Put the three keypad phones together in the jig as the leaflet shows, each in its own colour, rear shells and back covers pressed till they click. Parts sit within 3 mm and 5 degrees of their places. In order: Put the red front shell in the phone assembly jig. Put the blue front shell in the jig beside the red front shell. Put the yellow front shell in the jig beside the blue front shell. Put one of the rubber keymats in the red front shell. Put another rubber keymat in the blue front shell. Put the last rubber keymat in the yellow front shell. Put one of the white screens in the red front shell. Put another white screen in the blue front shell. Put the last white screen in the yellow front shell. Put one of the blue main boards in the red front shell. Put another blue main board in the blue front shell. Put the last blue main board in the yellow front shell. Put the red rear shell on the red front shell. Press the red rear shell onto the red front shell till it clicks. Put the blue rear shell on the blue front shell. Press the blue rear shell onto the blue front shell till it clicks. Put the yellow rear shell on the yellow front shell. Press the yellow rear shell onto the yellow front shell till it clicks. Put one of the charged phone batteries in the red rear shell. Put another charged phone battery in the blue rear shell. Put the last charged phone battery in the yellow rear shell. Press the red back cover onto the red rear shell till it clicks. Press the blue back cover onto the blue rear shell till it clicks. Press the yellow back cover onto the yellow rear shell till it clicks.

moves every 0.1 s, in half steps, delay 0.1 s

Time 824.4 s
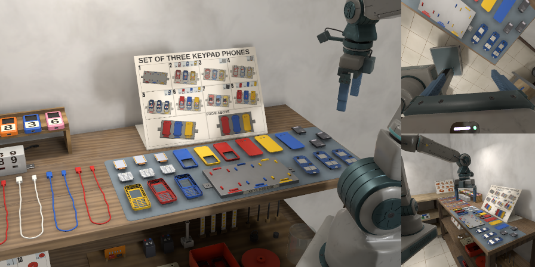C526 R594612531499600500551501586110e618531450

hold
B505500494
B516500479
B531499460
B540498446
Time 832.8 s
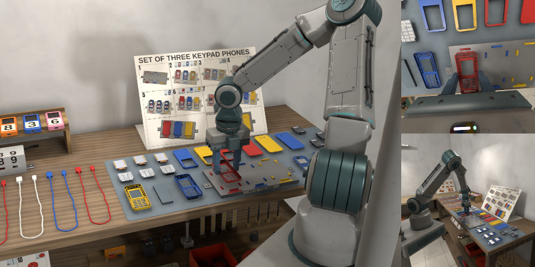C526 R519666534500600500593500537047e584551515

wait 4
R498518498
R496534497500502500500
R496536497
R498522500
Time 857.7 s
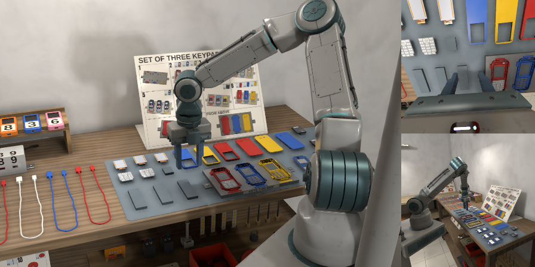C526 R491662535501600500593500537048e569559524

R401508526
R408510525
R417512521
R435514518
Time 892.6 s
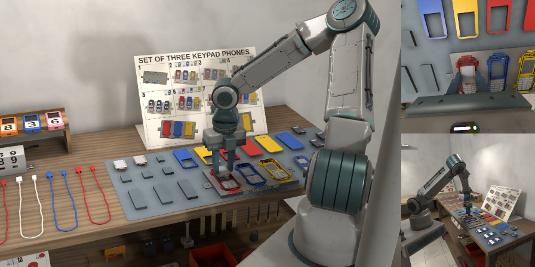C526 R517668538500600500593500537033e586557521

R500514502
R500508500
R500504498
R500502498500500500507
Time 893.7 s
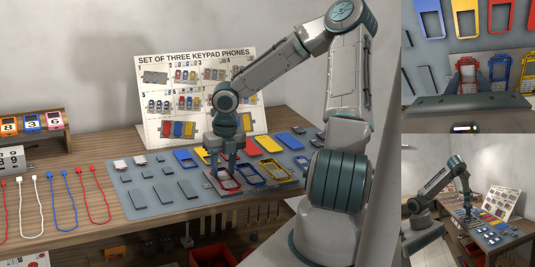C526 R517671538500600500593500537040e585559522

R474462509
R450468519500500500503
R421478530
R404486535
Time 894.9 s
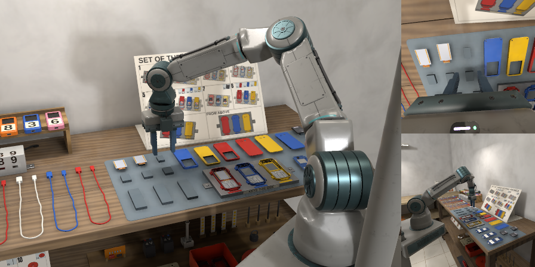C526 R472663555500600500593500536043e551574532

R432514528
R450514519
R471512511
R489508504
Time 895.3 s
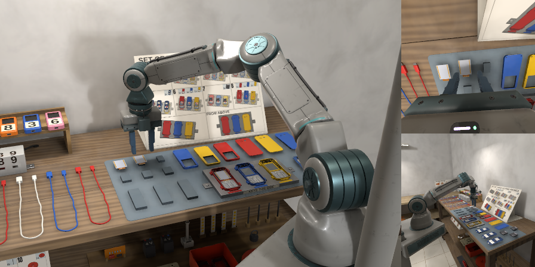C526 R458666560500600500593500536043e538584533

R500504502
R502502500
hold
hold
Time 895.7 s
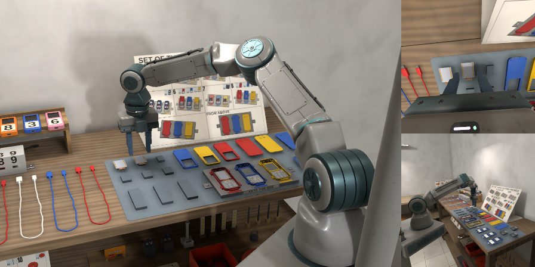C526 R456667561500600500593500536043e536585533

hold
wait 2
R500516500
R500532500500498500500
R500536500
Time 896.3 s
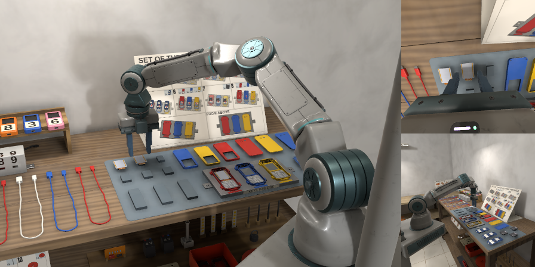C526 R456669561500600500593500536043e536585533

R498524500
R500512500
hold
R500500500
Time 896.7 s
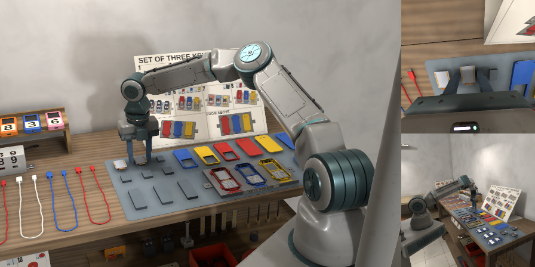C526 R456674561500600500593500537043e535588534

R500498498500500500488
hold
R500500500
hold
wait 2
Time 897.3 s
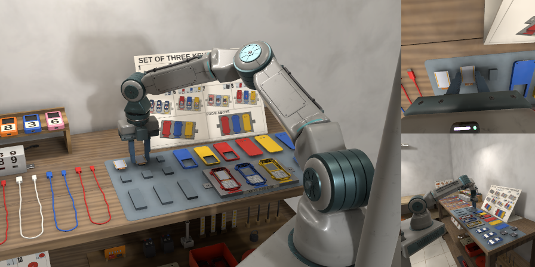C526 R456674561500600500593500537033e535588534

R500484500
R504468499
R525458495
R555462488
R587470484
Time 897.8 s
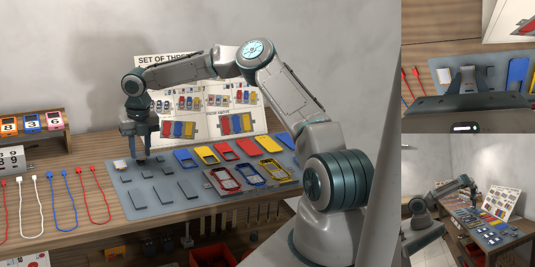C526 R457669561500600500593500537033e538585533

R605478481
R614486479
R614492477
R615496475
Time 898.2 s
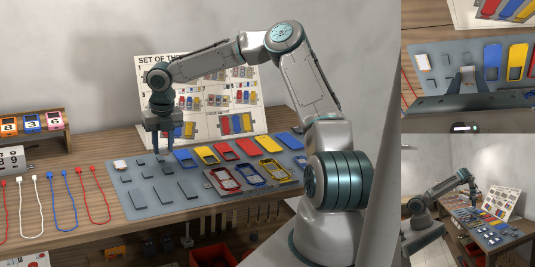C526 R477664557500600501593500537033e556574533

R615498475
R616500477
R616502477
R616504477
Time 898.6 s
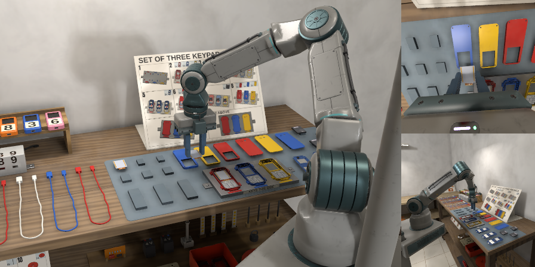C526 R500664552500600501593500537033e575565528

R614508477
R608512478
R597512480
R578512484
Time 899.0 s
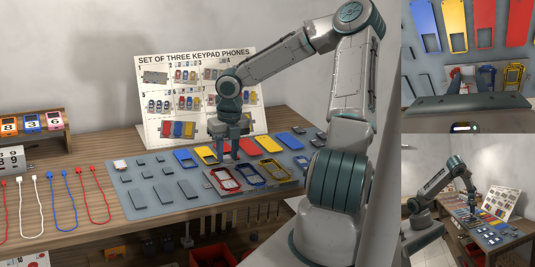C526 R523665548500600501593500537033e592559520

R557512488
R530512493
R511510498
R500506500
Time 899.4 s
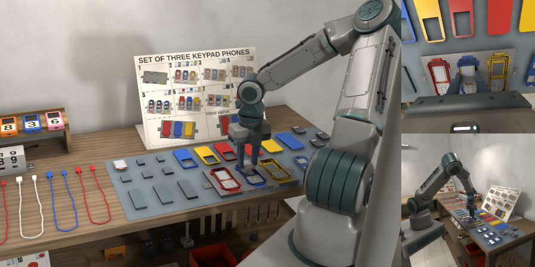C526 R535668545500600500593500537033e600557516

hold
hold
R500500500
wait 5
R500506500
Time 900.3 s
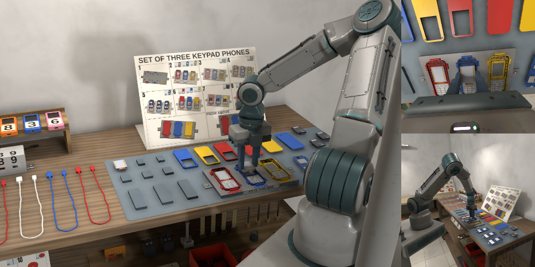C526 R535668545500600500593500537033e600557516

R500512500
R500514500
R500510500
hold
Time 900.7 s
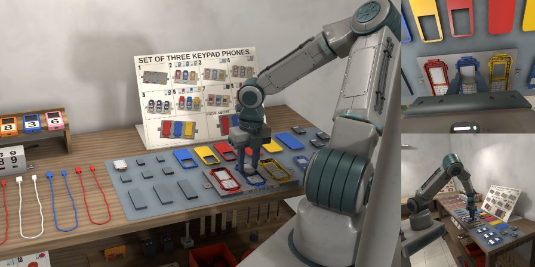C526 R535671545500600500593500537033e600558517

R500502500500500500507
R500500500
hold
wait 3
R500484500
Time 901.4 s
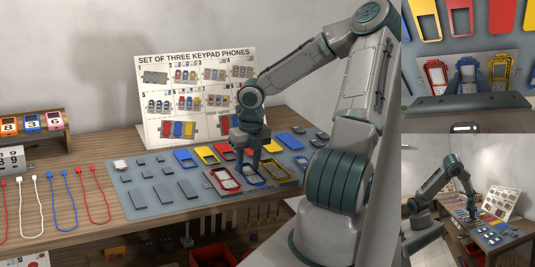C526 R535671545500600500593500537040e600559517

R496470501
R471464503
R440470505500500500503
R407478509
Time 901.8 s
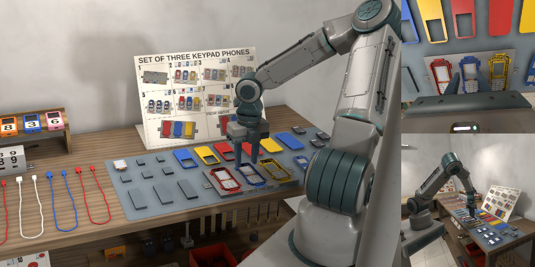C526 R532665546500600500593500537040e599557516

R392486510
R384492511
R382496510
R382498510
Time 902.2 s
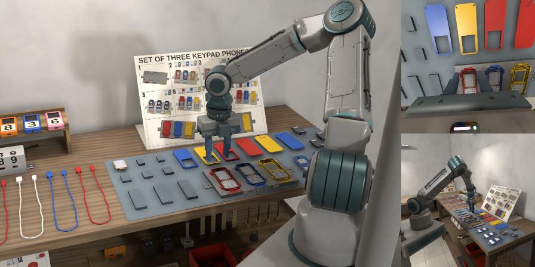C526 R510663548500600500593500537043e585559523

R382498510
R384500511
R384500511
R384502511
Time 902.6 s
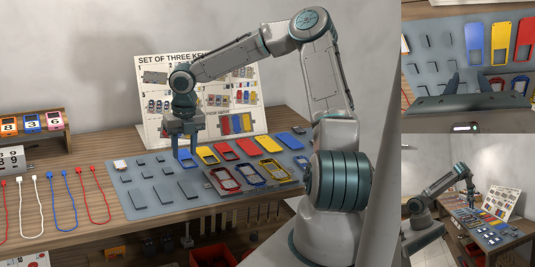C526 R487663550500600500593500537043e567566529

R382504510
R382508510
R384508511
R392510510
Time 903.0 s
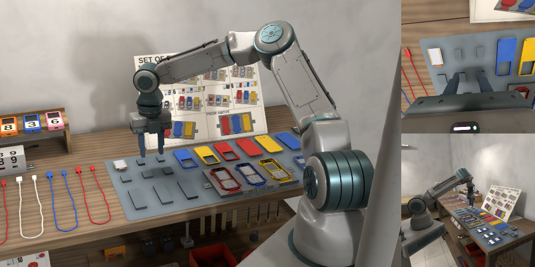C526 R463664552500600500593500537043e547575532

R402512510
R421512508
R442512505
R469510502
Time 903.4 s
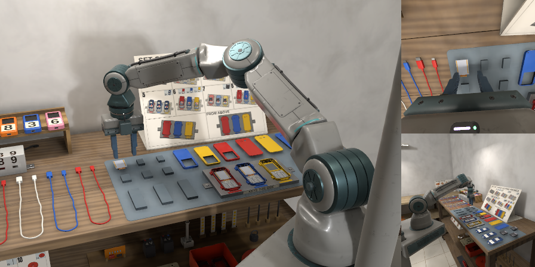C526 R445666553500600500593500537043e528586530

R489508502
hold
hold
R500500500
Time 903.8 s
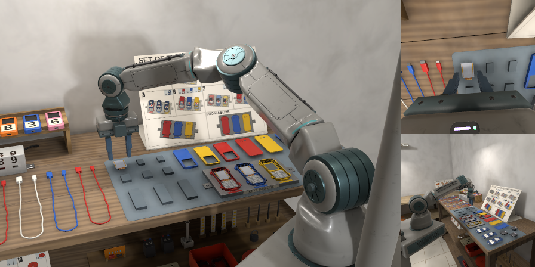C526 R442667554500600500593500537043e524589529

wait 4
R500516500
R500532500
R500536500
R498526500
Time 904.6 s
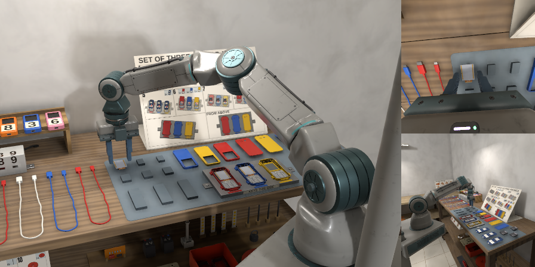C526 R442672554500600500593500537043e524590529

hold
hold
hold
R502500500500500500488
hold
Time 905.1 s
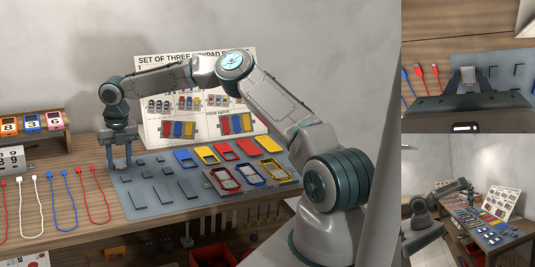C526 R442674554500600500593500537043e524592529

hold
R500500500
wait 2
R500484498
R504470499
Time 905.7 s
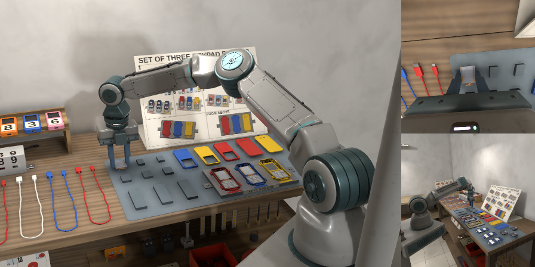C526 R442674554500600500593500537033e524592529

R527460499
R555466500
R583472501
R602480499e592440511
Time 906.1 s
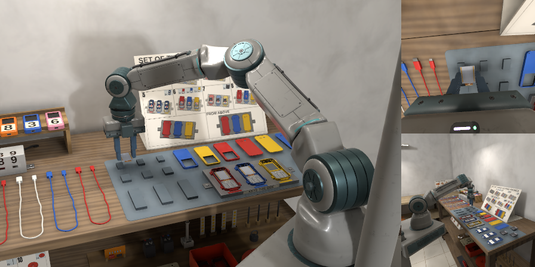C526 R449667554500600500593500537033e529586530

R610486498
R612490499
R612494499
R612496499
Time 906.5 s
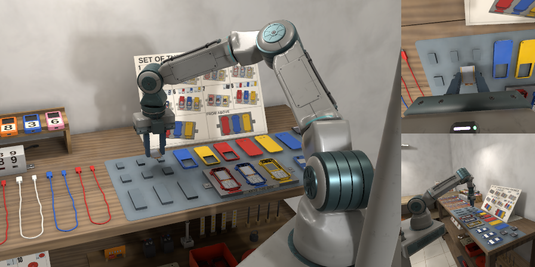C526 R471664553500600500593500537033e548575532

R612496499
R612498499
R612498499
R612500499
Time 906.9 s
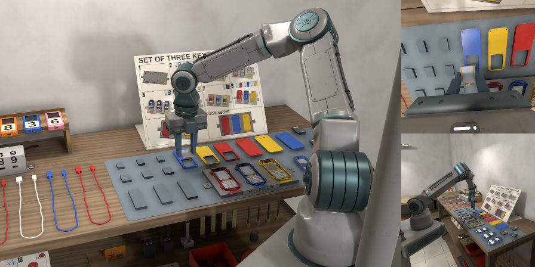C526 R494664553500600500593500537033e567567530

R612502499
R612502499
R612502499
R612504499
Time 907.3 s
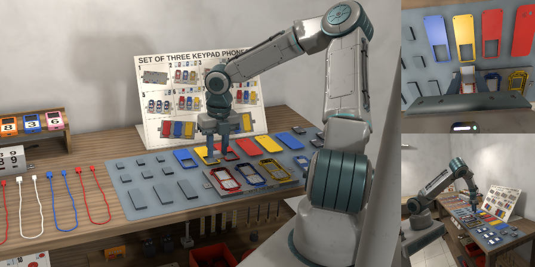C526 R516664553500600500593500537033e585562524

R612508499
R612508499
R604510497
R596510498
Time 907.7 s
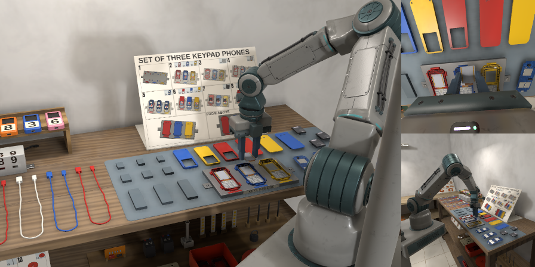C526 R538665553500600500593500537033e601558517

R575510500
R555510500
R529510499
R510510500
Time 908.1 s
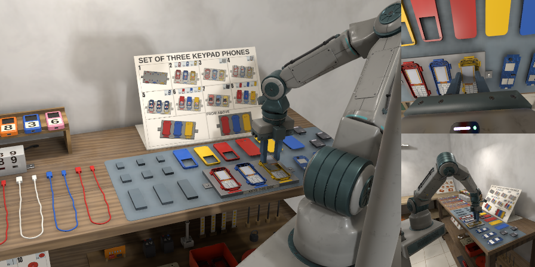C526 R552667553500600500593500537033e611558510

R502506500
hold
hold
hold
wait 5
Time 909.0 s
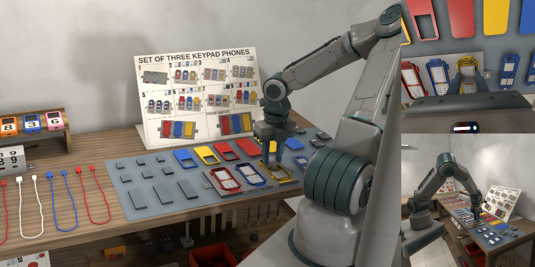C526 R553668553500600500593500537033e611558510

R500506500
R500512500
R500514500
R500510500
hold
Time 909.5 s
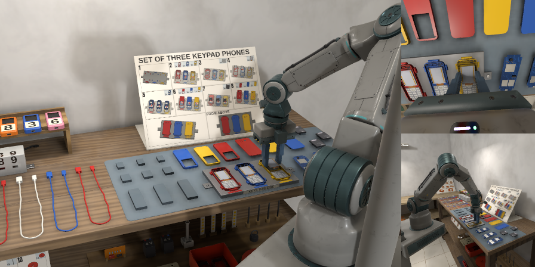C526 R553670553500600500593500537033e611559511

R500500500500500500507
R500500500
hold
hold
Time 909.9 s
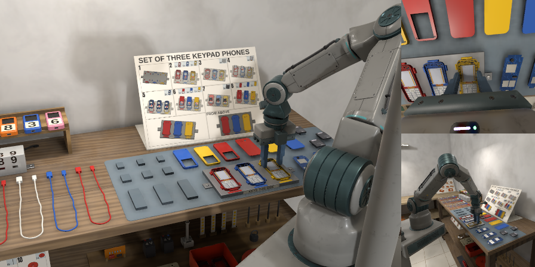C526 R553671553500600500593500537040e611560512

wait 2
R500484500
R504470501
R524466504500502500500
R547476509500504500513
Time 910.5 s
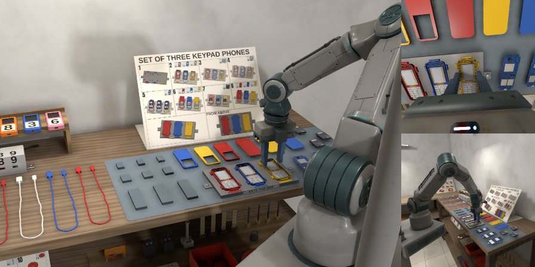C526 R553669553500600500593500537040e611558510

R570486517500506500500
R584494520500506500500
R586502520498506500500
R580506517498506500500
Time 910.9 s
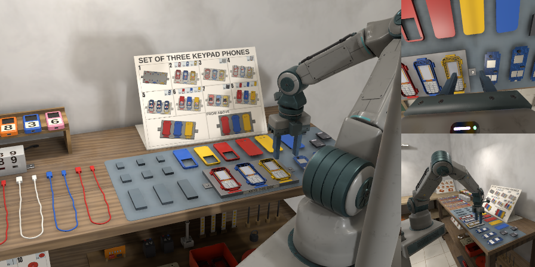C526 R565665556500600500594500534053e618557504

R563510514
R545510509500504498500
R523510506
R507510503
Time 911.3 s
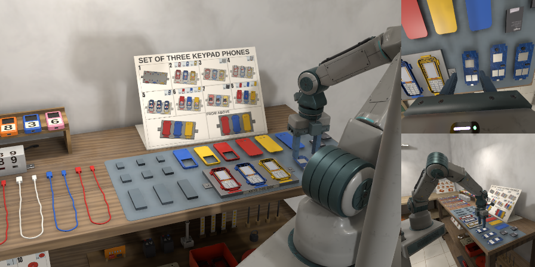C526 R579666559500600500595500531053e624560500

hold
hold
hold
hold
hold
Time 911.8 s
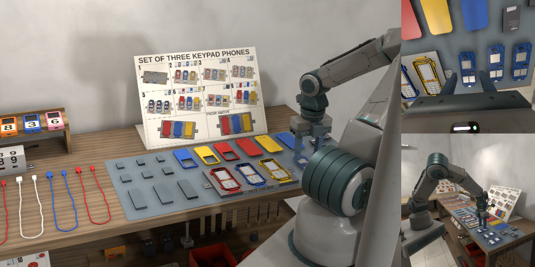C526 R580668559500600500595500530053e624560501

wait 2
R500518500
R500534500
R500536500
R502524500
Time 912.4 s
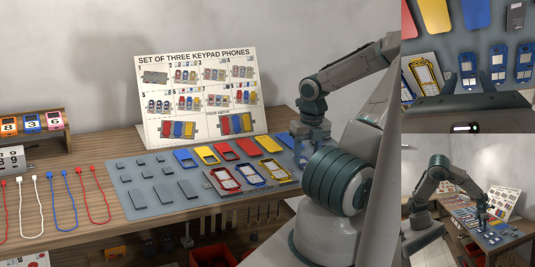C526 R580672559500600500595500530053e625562503

R500512498
hold
hold
hold
R500500500500500500488
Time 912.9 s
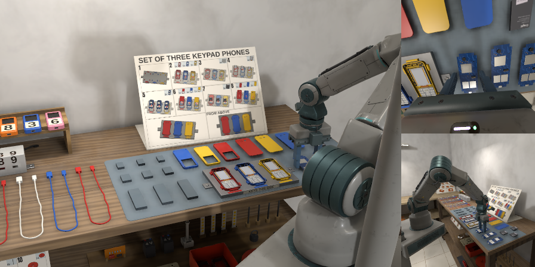C526 R580674559500600500595500530053e625564504

hold
hold
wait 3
R500484500
R496468499
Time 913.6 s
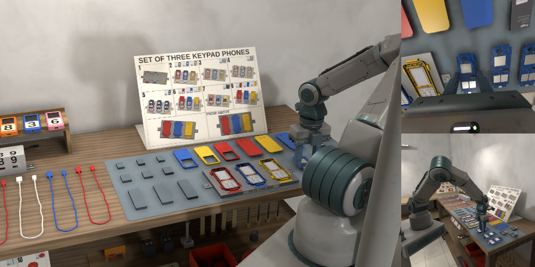C526 R580674559500600500595500530043e625564504

R477458492
R453460481500498502500
R424470469
R405478462500496500500
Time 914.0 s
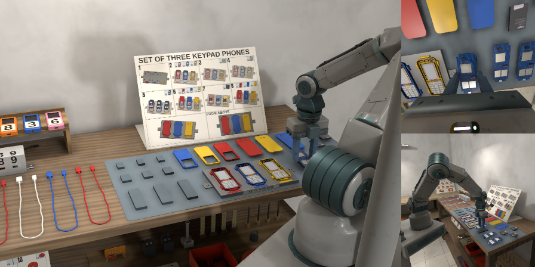C526 R575667557500600500595500530043e623559502

R394488458
R394492458500496500500
R396498458500496502500
R394500458500496502500
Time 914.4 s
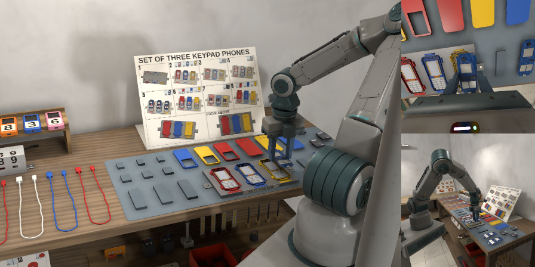C526 R556664549500600500595500533043e612554505

R392504457500496500500
R394506458500496500500
R402510461
R413514465500498502500
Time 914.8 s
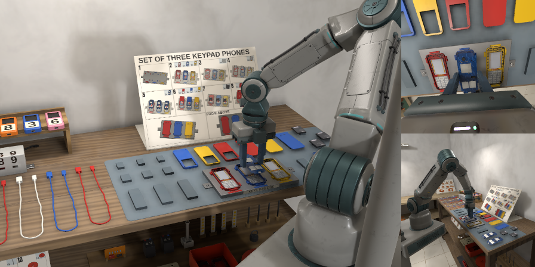C526 R535665541501600500594500535043e599553512

R430514473
R449514478500498500500
R472512489
R491510496
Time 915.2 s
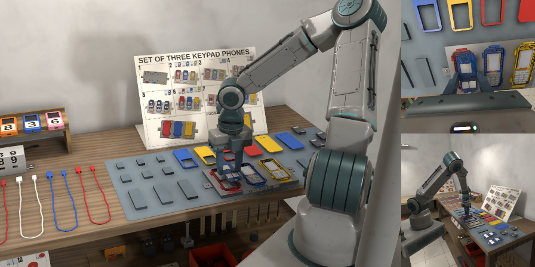C526 R520667535500600500593500536043e587554517

R500506500
hold
hold
hold
